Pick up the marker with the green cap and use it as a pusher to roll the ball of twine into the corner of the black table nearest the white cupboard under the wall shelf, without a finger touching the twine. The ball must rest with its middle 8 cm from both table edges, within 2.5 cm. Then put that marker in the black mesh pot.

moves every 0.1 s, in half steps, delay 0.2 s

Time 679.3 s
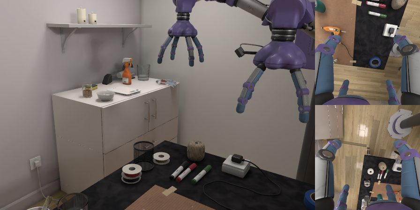C517 R531542573500600500533500406195t500390679i609500679m500609679r391500679 L587555436500600500467500594195t500610679i610500679m500390679r390500679

hold
E492490
E472466
E448436
E432417
E434419
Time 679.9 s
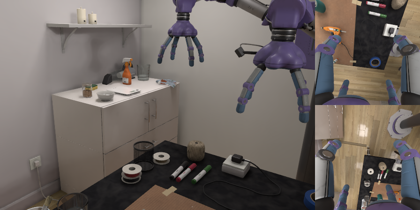C517 R531542572500600500534500406195t500390679i609500679m500609679r391500679 L587555436500600500466500594195t500610679i610500679m500390679r390500679

E453442
hold
hold
hold
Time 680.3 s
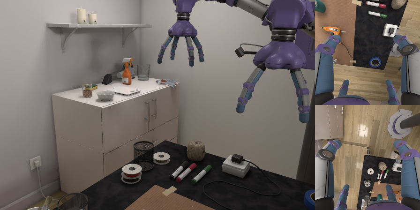C517 R531542572500600500534500406195t500390679i609500679m500609679r391500679 L587555436500600500466500594195t500610679i610500679m500390679r390500679

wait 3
Rt500503500i497500500m500497500r503500500
Rt500512500i488500500m500488500r512500500
hold
Rt500510500i489500500m500489500r511500500
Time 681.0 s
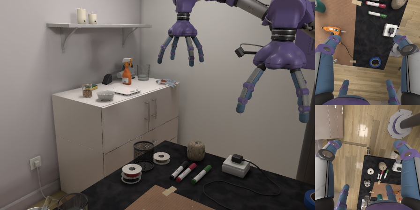C517 R531542572500600500534500406191t500394679i605500679m500605679r395500679 L587555436500600500466500594195t500610679i610500679m500390679r390500679

Rt500506499i490500499m500490499r510500499
Rt500505500i489500500m500489500r511500500
Rt500505500i489500500m500489500r511500500
Rt500507500i488500500m500488500r512500500
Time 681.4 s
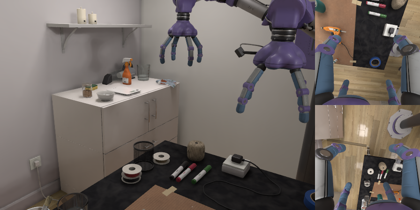C517 R531542572500600500534500406165t500406679i590500679m500590679r410500679 L587555436500600500466500594195t500610679i610500679m500390679r390500679

Rt500508500i488500500m500488500r512500500
Rt500509500i489500500m500489500r511500500
Rt500509500i488500500m500488500r512500500
Rt500509500i488500500m500488500r512500500
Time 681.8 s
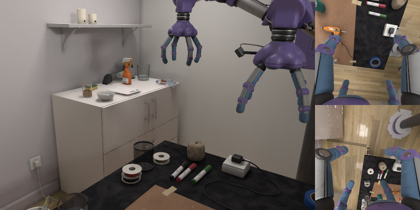C517 R531542572500600500534500406143t500415679i577500679m500577679r423500679 L587555436500600500467500594195t500610679i610500679m500390679r390500679

Rt500509500i488500500m500488500r512500500
Rt500509500i488500500m500488500r512500500
Rt500509500i488500500m500488500r512500500
Rt500511500i488500500m500488500r512500500
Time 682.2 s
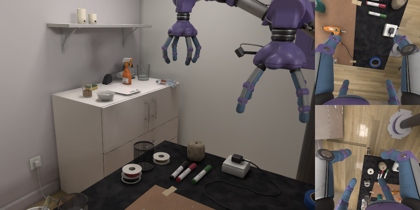C517 R531542572500600500534500406118t500426679i563500679m500563679r437500679 L587555436500600500466500594195t500610679i610500679m500390679r390500679

Rt500512500i488500500m500488500r512500500
Rt500512500i488500500m500488500r512500500
Rt500512500i488500500m500488500r512500500
Rt500512500i487500500m500487500r513500500
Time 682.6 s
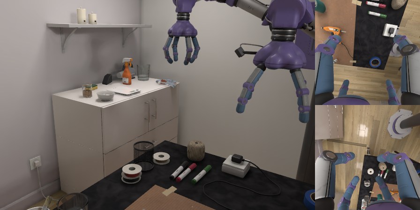C517 R531542572500600500534500406090t500440679i549500679m500549679r451500679 L587555436500600500466500594195t500610679i610500679m500390679r390500679

Rt500512500i487500500m500487500r513500500
Rt500512500i487500500m500487500r513500500
Rt500512500i494500500m500494500r506500500
Rt500512500i495500500m500495500r505500500
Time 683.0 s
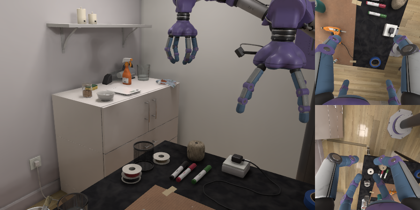C517 R531542572500600500534500406061t500455679i535500679m500535679r465500679 L587555436500600500466500594195t500610679i610500679m500390679r390500679

Rt500512500
Rt500504498i490500496m500490496r510500496
Rt500503500i499500500m500499500r501500500
Rt500502500
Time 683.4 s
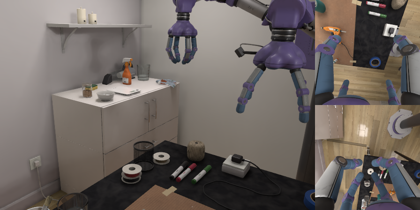C517 R531542572500600500534500406042t500468679i529500679m500529679r471500679 L587555436500600500466500594195t500610679i610500679m500390679r390500679

Ri504500501m500504501r496500501
hold
hold
hold
hold
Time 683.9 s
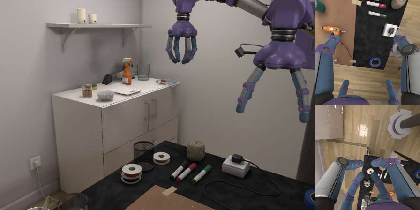C517 R531542572500600500534500406040t500470679i530500678m500530678r470500678 L587555436500600500466500594195t500610679i610500679m500390679r390500679

hold
R500502498
R501504494498500500500
R504504491496500499500
R507506489494500499500
R507508485492498498500
R508512481491498496500
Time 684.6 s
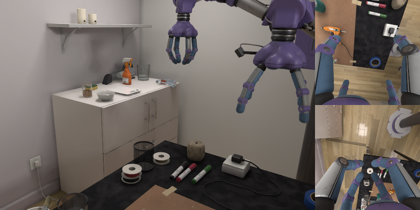C517 R532543571501600498534498406040t500470679i530500678m500530678r470500678 L587555436500600500466500594195t500610679i610500679m500390679r390500679

R509512479491500496500
R510512476488500497500
R513514472486500497500
R513514468487500495500
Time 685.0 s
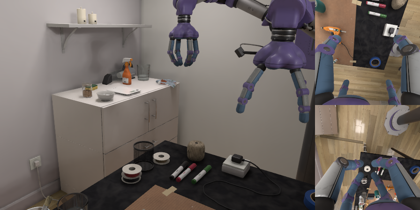C517 R534545566503600491534490406040t500470679i530500678m500530678r470500678 L587555436500600500466500594195t500610679i610500679m500390679r390500679

R514514466485500494500
R515514462483500494500
R517514461479502493500
R520512457479502493500
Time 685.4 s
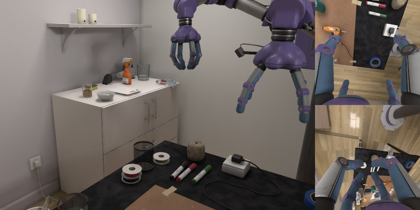C517 R537548559507598480534479408040t500470679i530500678m500530678r470500678 L587555436500600500466500594195t500610679i610500679m500390679r390500679

R521510454477502493500
R521510452477504493500
R520510449475506492500
R520506447473508492500
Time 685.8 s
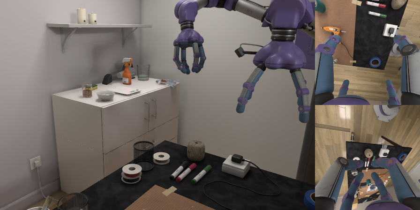C517 R542550548511593465530463412040t500470679i530500678m500530678r470500678 L587555436500600500466500594195t500610679i610500679m500390679r390500679

R523504446474508490500
R521500445472510489500
R519498445472512489500
R516494446470514489500
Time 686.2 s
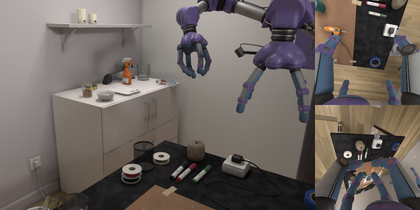C517 R547551537515584448522446419040t500470679i530500678m500530678r470500678 L587555436500600500467500594195t500610679i610500679m500390679r390500679

R514492446470516487500
R513490445471518485500
R508488448471520485500
R505486452469522485500
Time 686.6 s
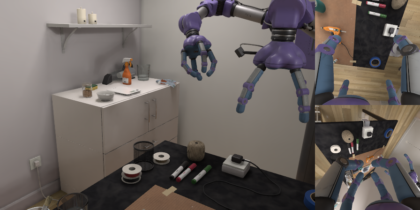C517 R550549525515570430507429430040t500470679i530500678m500530678r470500678 L587555436500600500467500594195t500610679i610500679m500390679r390500679

R500484455469524483500
R495482458471526481500
R491484461471528481500
R487486468472530479500
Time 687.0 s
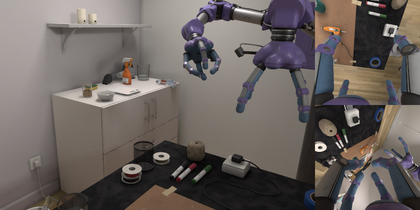C517 R550545515509553415487416447040t500470679i530500678m500530678r470500678 L587555436500600500467500594195t500610679i610500679m500390679r390500679

R481490475474534478500
R478492481477536476500
R472498487479536477500
R470504495481536475500
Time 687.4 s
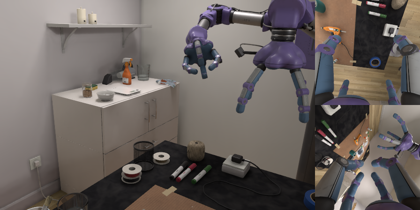C517 R546542509495536407463413468040t500470679i530500678m500530678r470500678 L587555436500600500467500594195t500610679i610500679m500390679r390500679

R467512501483538474500
R468518507486540472500
R466524515488542471500
R463524520490542471500
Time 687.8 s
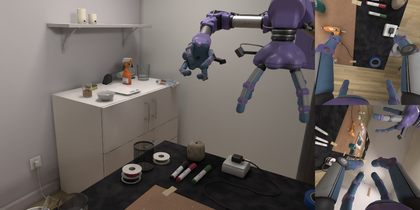C517 R538544509475527407441420492040t500470679i530500678m500530678r470500678 L587555436500600500467500594195t500610679i610500679m500390679r390500679

R457518525490542473500
R448506529491542475500
R440488529492540480500
R434470528493538484500
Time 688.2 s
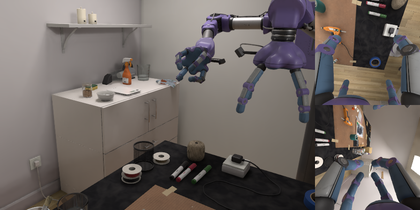C517 R528547514453528416427434518040t500470679i530500678m500530678r470500678 L587555436500600500466500594195t500610679i610500679m500390679r390500679

R432456528493536486500
R436448526493532486500
R443448526493528484500
R453454526494524482500
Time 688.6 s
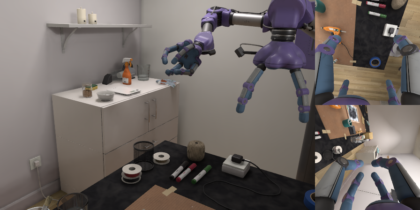C517 R514539520437530428427444540040t500470679i530500678m500530678r470500678 L587555436500600500466500594195t500610679i610500679m500390679r390500679

R464460521496520481500
R476462517496516481500
R485462513497512479500
R496466507497506477500
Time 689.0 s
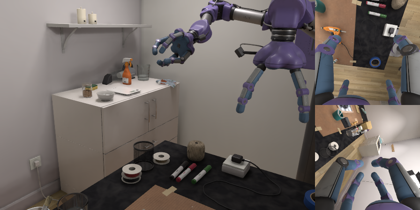C517 R506530525432537437427456552040t500470679i530500678m500530678r470500678 L587555436500600500466500594195t500610679i610500679m500390679r390500679

R504468501500502475500
R506474499501498476500
R505484503507494477500
R500500510511492478500
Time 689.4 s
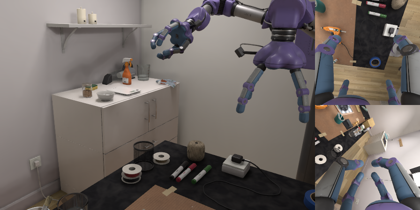C517 R506524526438548438422469554040t500470679i530500678m500530678r470500678 L587555436500600500466500594195t500610679i610500679m500390679r390500679

R492518517517492479500
R487534520521488480500
R488544518523484481500
R492548517522482483500
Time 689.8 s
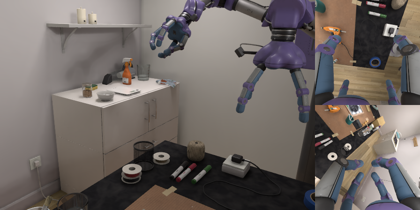C517 R505528529450563441415475546040t500470679i530500678m500530678r470500678 L587555436500600500467500594195t500610679i610500679m500390679r390500679

R501548513522478485500
R507544506522474485500
R510542500520470486500
R514542491516470485500
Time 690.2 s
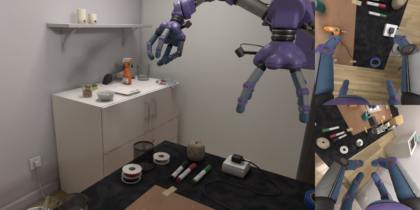C517 R505538533467577446406480528040t500470679i530500678m500530678r470500678 L587555436500600500466500594195t500610679i610500679m500390679r390500679

R514546483512476484500
R508548473510486484500
R504550464508500483500
R501548459504512481500
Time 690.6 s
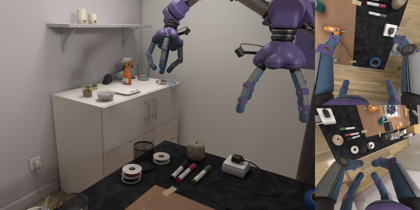C517 R508548529483585450401487511040t500470679i530500678m500530678r470500678 L587555436500600500466500594195t500610679i610500679m500390679r390500679

R497550452504520474500
R496550448503522470500
R496548444501520467500
R500550438500522463500
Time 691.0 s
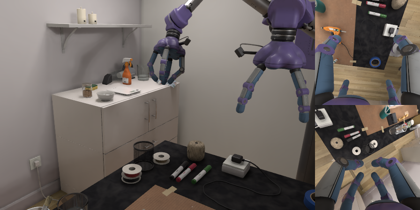C517 R509558522479588457404490528040t500470679i530500678m500530678r470500678 L587555436500600500467500594195t500610679i610500679m500390679r390500679

R505550435499518461500
R505544435497518458500
R509544432500514457500
R509542424504514454500
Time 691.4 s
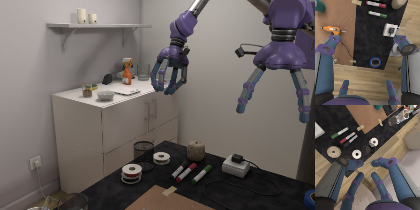C517 R512567514474589462413495548040t500470679i530500678m500530678r470500678 L587555436500600500467500594195t500610679i610500679m500390679r390500679

R514548411511516451500
R517548397518518449500
R523552382523522446500
R528556369529524443500
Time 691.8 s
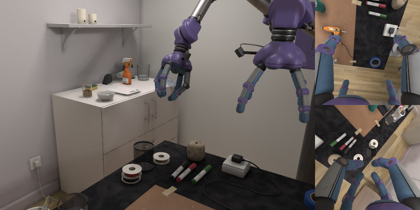C517 R514570512472586457418502558040t500470679i530500678m500530678r470500678 L587555436500600500466500594195t500610679i610500679m500390679r390500679

R527554356536522443500
R530554345543520440500
R533554331547522439500
R525554321556514443500
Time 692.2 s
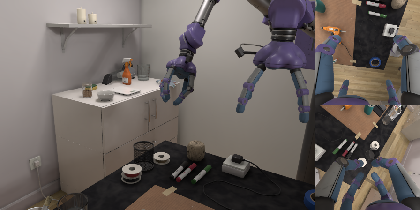C517 R521574510471583453428513568040t500470679i530500679m500530678r470500678 L587555436500600500466500594195t500610679i610500679m500390679r390500679

R515548309562510444500
R519554293563512449500
R522560277565514451500
R531562265565518451500
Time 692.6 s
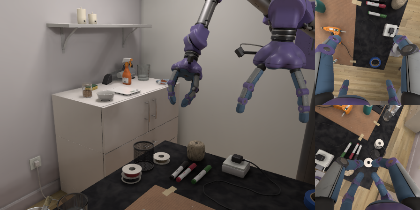C517 R525575510474585454434520572040t500470679i530500678m500530678r470500678 L587555436500600500467500594195t500610679i610500679m500390679r390500679

R525562255568514454500
R519564246571512457500
R529566238573516457500
R537566231574520455500
